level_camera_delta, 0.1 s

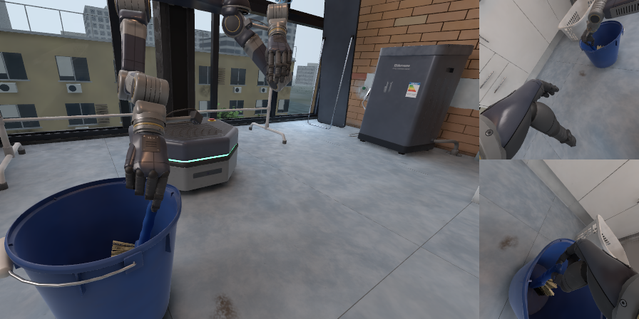R -160 264 405, -14 99 -6, 40 0 -92, 6, tips 16 32 123, 16 63 124, 7 45 63, -10 43 56, -22 42 51. L 106 22 814, 0 100 0, 0 0 100, 96, tips 15 12 123, 21 -106 124, 4 -106 125, -13 -107 122, -28 -104 102. Camera 529, 2 37 93, 100 -6 0

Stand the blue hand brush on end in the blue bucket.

R510503509495500511494t503534484i506468484m500500500r500500500l500500500
